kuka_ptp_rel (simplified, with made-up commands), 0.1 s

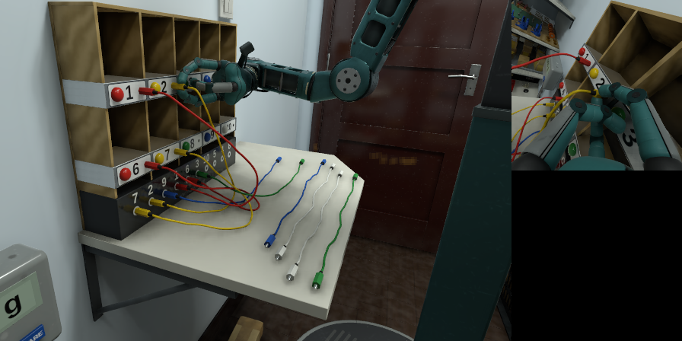R joints -10 12 84 86 -111 2, 417 301 264, 17 98 -5, 98 -17 10, 19, tips 0 30 106, 11 6 150, -10 6 150. Torso joints 759. Base. Camera -151 751 353, 60 -72 -35, -76 -65 4

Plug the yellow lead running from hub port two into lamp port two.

PTP_REL {A1 -0.03, A2 0.10, A3 -0.19, A4 -0.04, A5 0.03, A6 -0.06}
GRIP(18.7)
